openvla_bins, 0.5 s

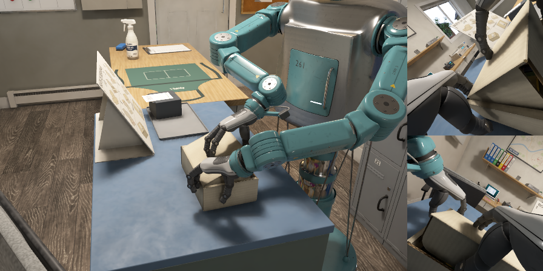R 66 56 961, -18 96 20, -94 -11 -32, 81, tips 15 -2 124, 21 92 126, 4 97 125. L 15 145 884, -18 82 55, 89 38 -27, 62, tips 16 -8 125, 21 -85 125, 4 -85 126. Base. Camera 1430, 0 -89 -45

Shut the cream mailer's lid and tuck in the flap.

137 128 128 136 133 114 248 128 121 128 128 134 127 128 135 128 128 128 128 128 128 128 164 128 128 128 128 128 128 128 128 128 128 128 128
